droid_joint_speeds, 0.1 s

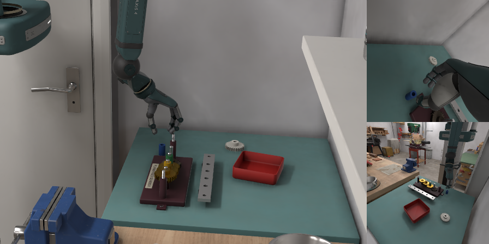R joints -25 68 118 -44 0, 452 203 85, 0 0 -100, 90 43 0, 33, tips 15 23 124, 22 70 125, 4 71 125. Torso joints 936. Camera 639 -1455 775, -7 93 -37, 100 9 3

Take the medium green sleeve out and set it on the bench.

[0.44, -0.33, 0.32, -0.01, -0.01, 0.66, 0.000, 0.000, 0.000, 0.000, 0.000, 0.000, 0.000, 0.000, 0.000, -0.001]
